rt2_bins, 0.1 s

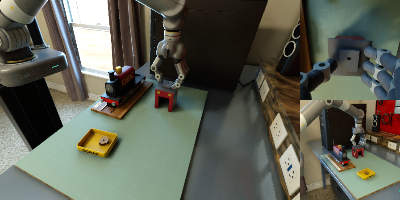R 676 299 147, 0 2 -100, 99 14 0, 50, tips 0 -37 175, 30 35 178, 0 36 178, -30 35 178. Base. Camera 938 -273 456, -44 71 -55, 84 54 2

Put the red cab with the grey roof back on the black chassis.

0 128 128 126 129 128 128 169 128 128 128 128 128 128 128 128 128 128 128 128 128 128 128
